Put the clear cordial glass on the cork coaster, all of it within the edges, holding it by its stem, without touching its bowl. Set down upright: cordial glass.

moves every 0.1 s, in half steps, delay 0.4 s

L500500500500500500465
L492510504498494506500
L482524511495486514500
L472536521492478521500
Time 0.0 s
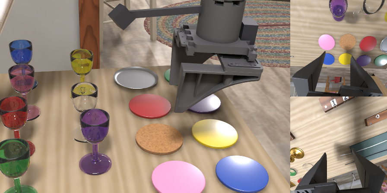C532 R525578229499600501491498600075 L514578375499600498491502600075

L462546534490468527500
L457552545488460533500
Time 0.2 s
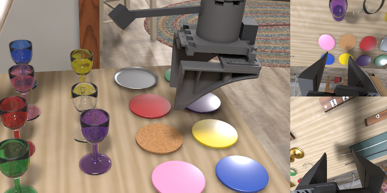C532 R525578229499600501491498600075 L514578375499600498491502600041

L451554549485454536500
L447552548484452538500
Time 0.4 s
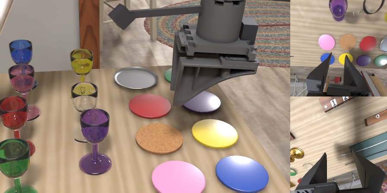C532 R525578229499600501491498600075 L513578376499600498489502599040

L442552544484450538500
L437552538481448538500
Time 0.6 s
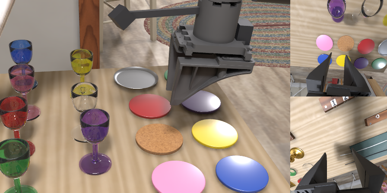C532 R525578229499600501491498600075 L511581380494600496482503598040

L435550534481448538500
L433548530480446537500
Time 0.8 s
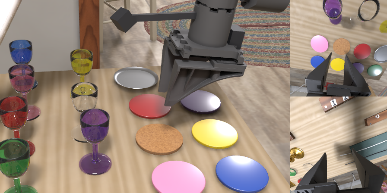C532 R525578229499600501491498600075 L509584384488599493471503596040

L432544524480448537500
L433538520480450537500
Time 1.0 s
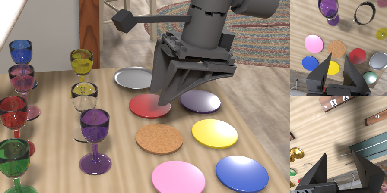C532 R525578229499600501491498600075 L505587388482598489461503592040

L436534512479454534500
L442528504479458532500
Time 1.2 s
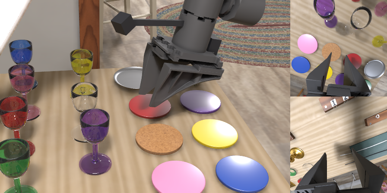C532 R525578229499600501491498600075 L501591392477596483450503587040

L448524496480464530500
L456518489481470526500
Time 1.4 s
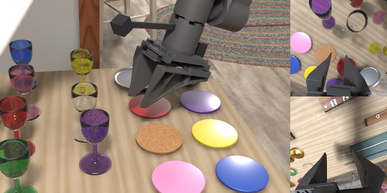C532 R525578229499600501491498600075 L497593395472593477441502580040

L463514483482476524500
L472510481
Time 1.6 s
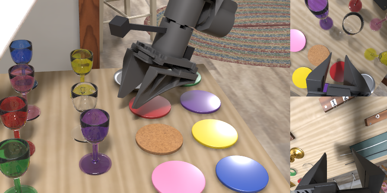C532 R525578229499600501491498600075 L493595397469591471433501574040

hold
hold
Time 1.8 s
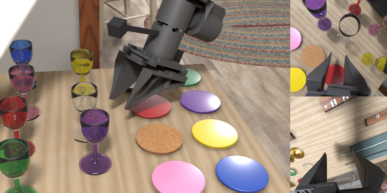C532 R525578229499600501491498600075 L490597397467588467428499570040

L493502490492494507500
L494502491494494505500
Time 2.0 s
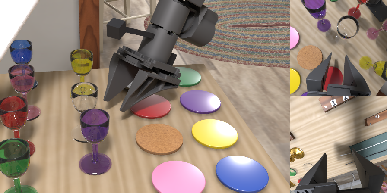C532 R525578229499600501491498600075 L488597397465586463426498567040

hold
hold
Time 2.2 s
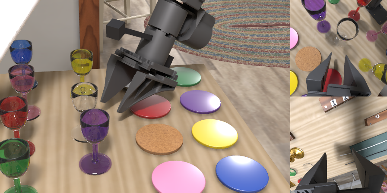C532 R525578229499600501491498600075 L488597396465586462425498566040

L493502482496496502500
L491504471497498498500
L483510460496498499500
L478514456496498499500
L483510460497498498500
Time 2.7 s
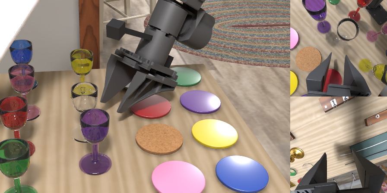C532 R525578229499600501491498600075 L488597396465586462425498566040

L487508463497496498500
L488508469497496498500
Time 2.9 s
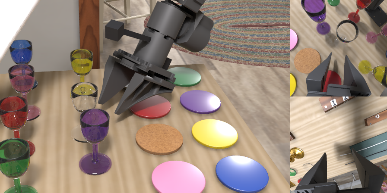C532 R525578229499600501491498600075 L485598394462583460425497566040

L490508473
L492506477498496496500
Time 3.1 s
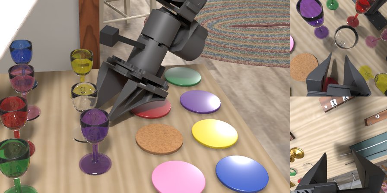C532 R525578229499600501491498600075 L483599391460582459426497567040

L497504480
L504500485500498493500
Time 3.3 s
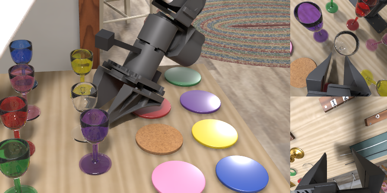C532 R525578229499600501491498600075 L481600389459581458425497567040

hold
L508498493
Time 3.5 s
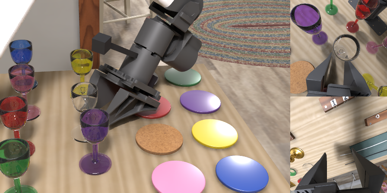C532 R525578229499600501491498600075 L479601387458580457425497566040

L508498496502498494500
hold
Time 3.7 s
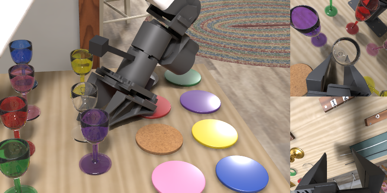C532 R525578229499600501491498600075 L478602387458579456425497566040

L508496496
hold
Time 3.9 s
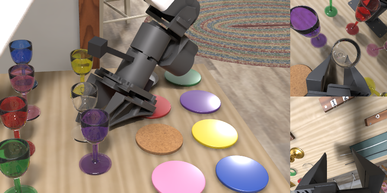C532 R525578229499600501491498600075 L478602386458579456425497566040

hold
L508496496502498494460
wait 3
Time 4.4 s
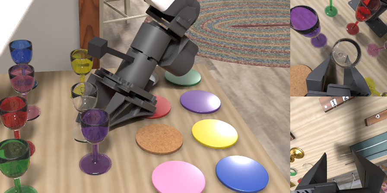C532 R525578229499600501491498600075 L478602386458579456425497566040

hold
hold
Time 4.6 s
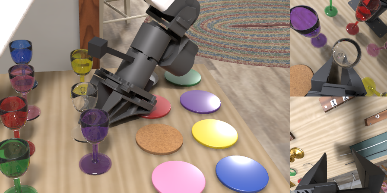C532 R525578229499600501491498600075 L478602386458579456425497566007

L510486497502496494500
L514470501502490494500
L520456503502482494500
L530448503502474494500
L543448499498466496500
L551462495495456504500
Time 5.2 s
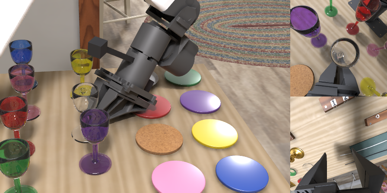C532 R525578229499600501491498600075 L478602386458579456425497566007

L563476492492450507500
L579486491492444504500
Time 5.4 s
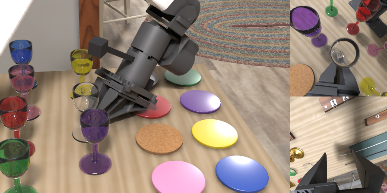C532 R525578229499600501491498600075 L479601387460580456423497564007

L589494491492438504500
L593500492490436503500
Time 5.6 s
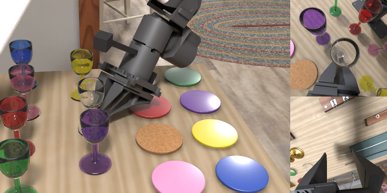C532 R525578229499600501491498600075 L482598388464581454419498559007

L595498493493434502500
L598500496493436500500
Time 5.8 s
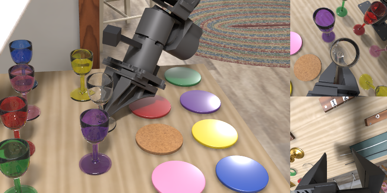C532 R525578229499600501491498600075 L487597388469581450414498551007

L594496495494440498500
L584486495496444495500
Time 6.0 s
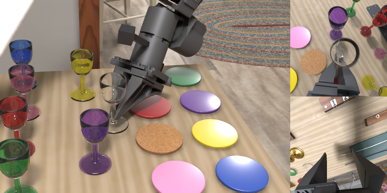C532 R525578229499600501491498600075 L492597387475580446409498540007

L572480494496448495500
L562482497498454493500
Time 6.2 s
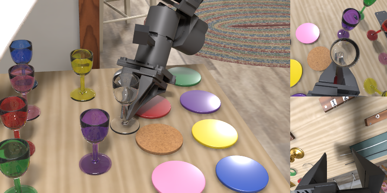C532 R525578229499600501491498600075 L497597387481580443404498529007

L551484498498460493500
L538488499498466493500
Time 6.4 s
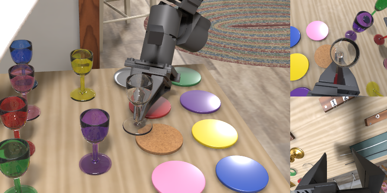C532 R525578229499600501491498600075 L502596386488580441402498518007

L530490500
L523488500499480492500
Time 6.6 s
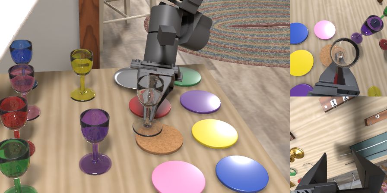C532 R525578229499600501491498600075 L506596386493580440400498508007

L519486502499486492500
L513484502
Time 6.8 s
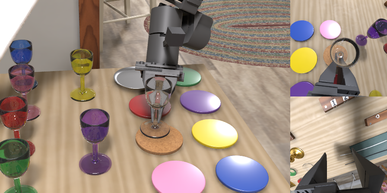C532 R525578229499600501491498600075 L508597386497580440400498502007

L510482503499492494500
hold
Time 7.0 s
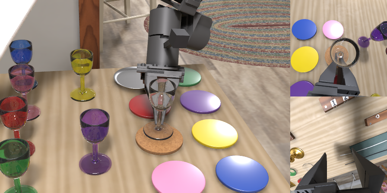C532 R525578229499600501491498600075 L509598386499580439400498498007

hold
L503500500494496495500
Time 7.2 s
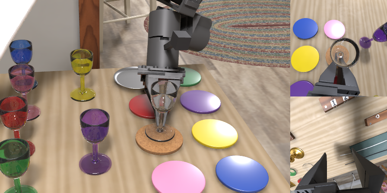C532 R525578229499600501491498600075 L510598386500580440400498496007

L498518499490498497500
L498526499490500497500
L498530499
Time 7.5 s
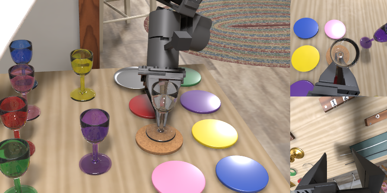C532 R525578229499600501491498600075 L510598386500580440400498496007

L498530496488500499500
L498524496
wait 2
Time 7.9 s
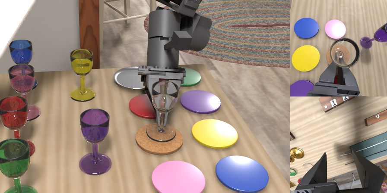C532 R525578229499600501491498600075 L510599386501579439400498496007

L498516496494498498533
hold
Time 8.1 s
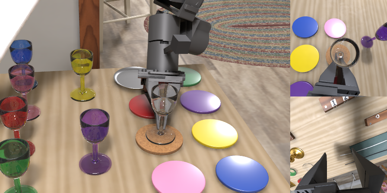C532 R525578229499600501491498600075 L510600386501579438400498497007

hold
hold
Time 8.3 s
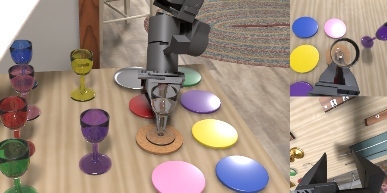C532 R525578229499600501491498600075 L510600386501578438400498497007

L500506507497500500500
L499494522499500504500
